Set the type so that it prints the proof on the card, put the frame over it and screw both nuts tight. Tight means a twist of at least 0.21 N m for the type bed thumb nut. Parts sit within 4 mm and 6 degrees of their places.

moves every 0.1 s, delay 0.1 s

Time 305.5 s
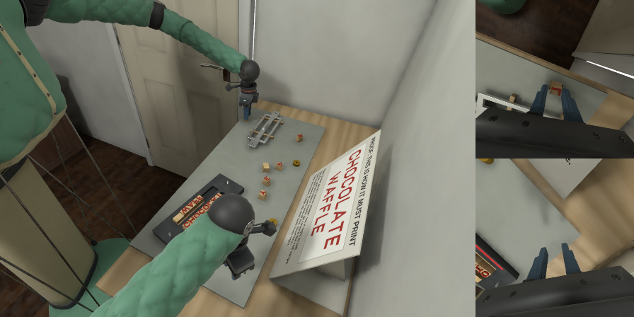C543 R499659321500600500552500414028e415598227 L513671504499600500529500596028e408579567

hold
L499498499
hold
L499498499501500500493
L499498499501500500504
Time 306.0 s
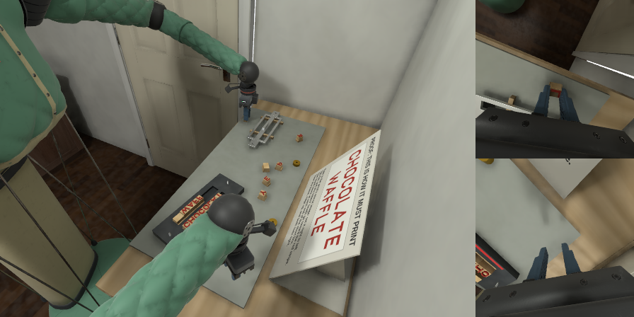C543 R499659321500600500552500414028e414597227 L513672504500600500529500596019e408579567

L499498499500500500500
hold
hold
hold
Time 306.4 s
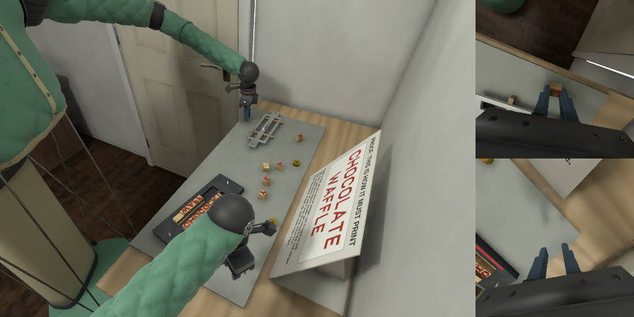C543 R499659321500600500552500414028e415598227 L513672504500600500529500596019e408579567

L499495499
L499491499
L499481499
L498473498
L497470493500498500500e505493500
